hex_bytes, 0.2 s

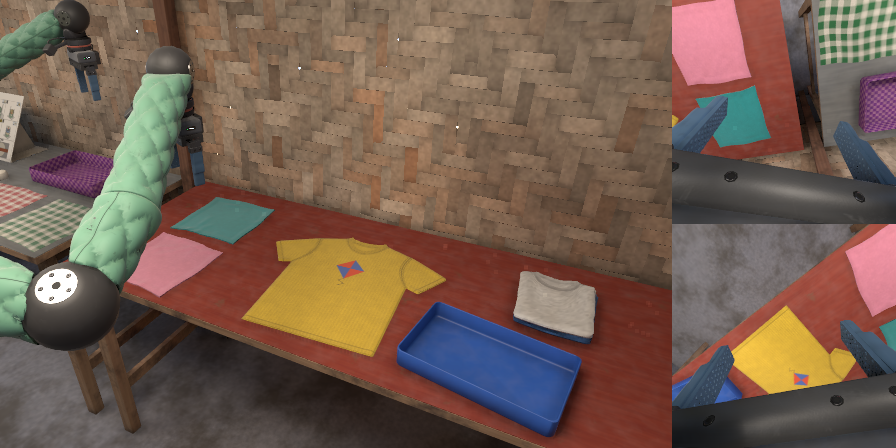R -317 422 980, 0 100 0, -64 0 77, 110. L -730 388 1486, 0 100 0, -64 0 77, 110. Base. Camera 1644, 0 49 87, 100 0 0

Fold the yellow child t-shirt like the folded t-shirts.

8047F78008008008000008047F77FB80080080000092A583854
